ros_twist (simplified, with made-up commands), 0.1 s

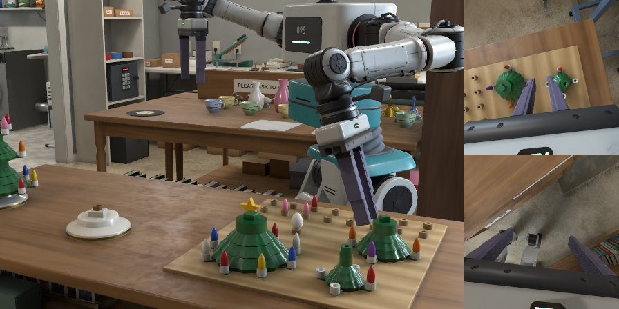R 404 -176 1032, 0 0 -100, 0 -100 0, 128. L 379 663 874, -18 26 -95, 81 59 1, 28. Base. Camera 955 1465 1203, -37 -90 -23, -92 38 0

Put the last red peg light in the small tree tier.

right_twist: {linear: {x: 0.000, y: 0.000, z: 0.000}, angular: {x: 0.00, y: 0.00, z: 0.00}}
right_gripper: {position: 0.128}
left_twist: {linear: {x: -0.098, y: -0.211, z: 0.013}, angular: {x: -0.21, y: -0.12, z: -0.02}}
left_gripper: {position: 0.028}
cmd_vel: {linear: {x: 0.000, y: 0.000}, angular: {z: 0.00}}
